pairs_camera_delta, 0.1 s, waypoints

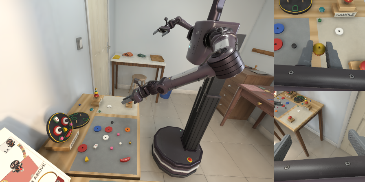R 216 -575 1265, -72 63 -29, -64 -44 63, 110. L -80 64 797, -84 41 36, 15 -46 88, 24. Base. Camera 566, 9 -88 -47

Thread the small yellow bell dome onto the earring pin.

R: position x=+0 y=+0 z=+0 rotation rx=+0.0 ry=+0.0 rz=+0.1 | L: position x=+11 y=-56 z=+84 rotation rx=-0.2 ry=+3.8 rz=+1.9 grip=-23
